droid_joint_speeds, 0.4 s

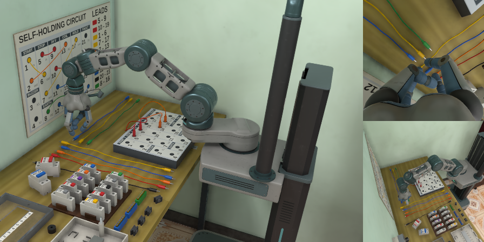R joints -25 22 50 66 2 64 -89, 707 96 43, 0 -2 -100, -2 100 -2, 0, tips 0 28 121, 16 0 158, 0 45 157, -16 0 157. Torso joints 587. Base. Camera -162 1314 870, 29 -83 -47, -93 -36 6

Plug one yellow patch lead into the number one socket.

[0.06, -0.07, 0.17, 0.00, 0.30, -0.17, -0.23, 1.00, 0.000, 0.000, 0.000, 0.000, 0.000, 0.000, 0.000, 0.000, 0.000, 0.000, 0.000, 0.000, 0.000, 0.000, 0.000, 0.000]
